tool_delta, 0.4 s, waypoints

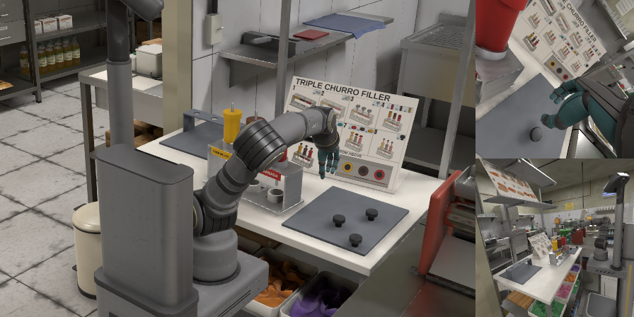R 265 738 1566, -1 100 1, 54 0 84, 32, tips 13 19 104, 20 64 105, 6 64 104. Base. Camera 890, 1 41 91, 100 -3 0

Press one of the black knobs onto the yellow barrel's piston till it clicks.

R445493587500499510512t500491501i500504500m500504501 B500500500
